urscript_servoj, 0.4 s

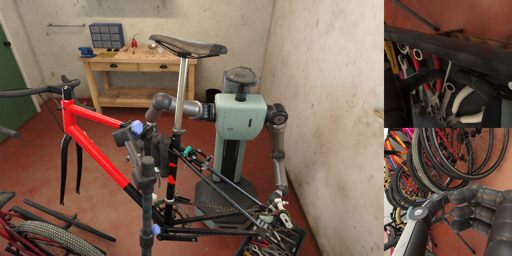R joints 130 32 99 133 71 -40 -64, 272 -680 790, 53 -57 -63, -73 8 -68, 0, tips 0 0 145, 23 11 108, 0 11 108, -23 11 108. L joints -7 14 -8 94 -39 -46 13, 483 147 416, 42 -33 -85, -68 51 -53, 12, tips 0 18 130, 23 -93 138, 0 -11 131, -23 -86 141. Torso joints 510. Camera 1335 -249 1744, -83 -3 -55, -4 100 1
servoj([2.2738, 0.5530, 1.7307, 2.3128, 1.2424, -0.6909, -1.1118]) # right
rq_move(255) # right
set_thumb([0.000, 0.000, 0.145]) # right
set_index([0.023, 0.011, 0.108]) # right
set_middle([0.000, 0.011, 0.108]) # right
set_ring([-0.023, 0.011, 0.108]) # right
servoj([-0.1279, 0.2408, -0.1362, 1.6431, -0.6734, -0.8107, 0.2278]) # left
rq_move(231) # left
set_thumb([0.000, 0.018, 0.130]) # left
set_index([0.023, -0.093, 0.138]) # left
set_middle([0.000, -0.011, 0.131]) # left
set_ring([-0.023, -0.086, 0.141]) # left
set_torso([0.510])

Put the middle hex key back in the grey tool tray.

servoj([2.2737, 0.5538, 1.7308, 2.3119, 1.2421, -0.6909, -1.1113]) # right
set_index([0.023, 0.010, 0.108]) # right
set_ring([-0.023, 0.010, 0.108]) # right
servoj([-0.1199, 0.2506, -0.0636, 1.7303, -0.8321, -0.8629, 0.3431]) # left
rq_move(234) # left
set_thumb([0.000, 0.015, 0.130]) # left
set_index([0.023, -0.097, 0.133]) # left
set_middle([0.000, -0.013, 0.131]) # left
set_ring([-0.023, -0.100, 0.131]) # left
